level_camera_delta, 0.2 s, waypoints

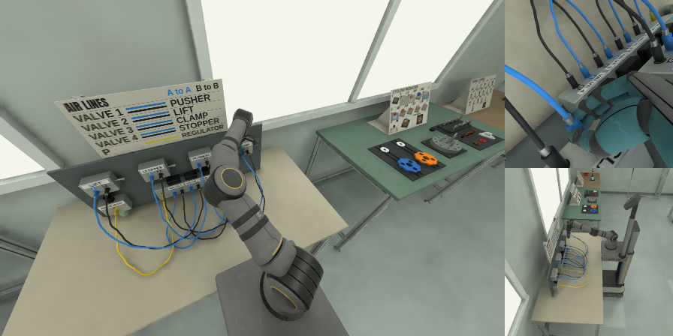R -55 536 606, 32 84 44, -82 48 -33, 8, tips 14 28 104, 22 49 105, 9 49 105. Base. Camera 758, 0 72 70, 100 0 0

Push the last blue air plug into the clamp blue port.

R497500512500496501492t502527487i496487494m495484491 B500500500
